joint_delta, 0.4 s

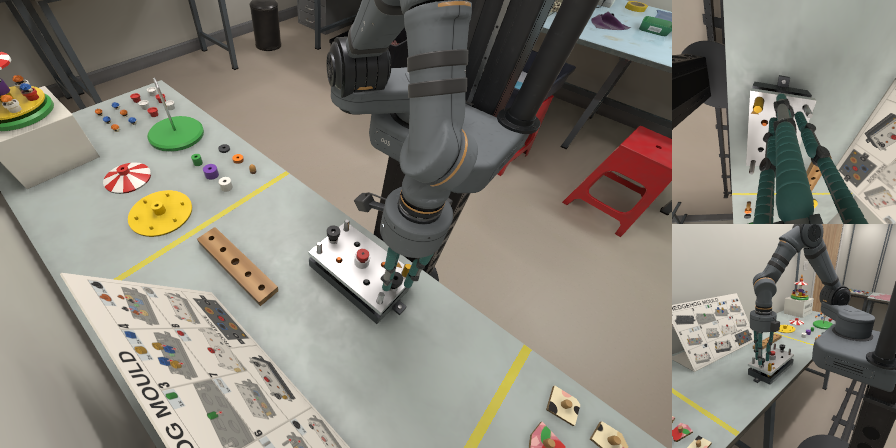R joints 41 -98 31 117 -10 36 -95, 363 173 97, 1 1 -100, 61 80 1, 34. Torso joints 766. Base. Camera 694 293 657, -48 -41 -78, -67 74 3

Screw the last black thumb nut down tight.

R476522493520502484007488
